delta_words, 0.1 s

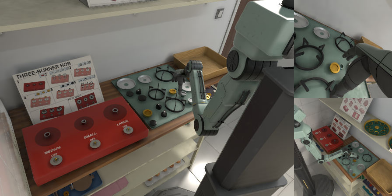R 275 817 1088, -1 100 0, -15 0 99, 115, tips 20 -13 148, 31 124 149, 8 125 150, -13 48 80. Base. Camera 909, 6 65 76, 100 -9 0

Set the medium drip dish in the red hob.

R right 34 down 9 away 37 tipaway 1 cw 1 tipright 1 close 1t500501500i500500501m500499500r500500500
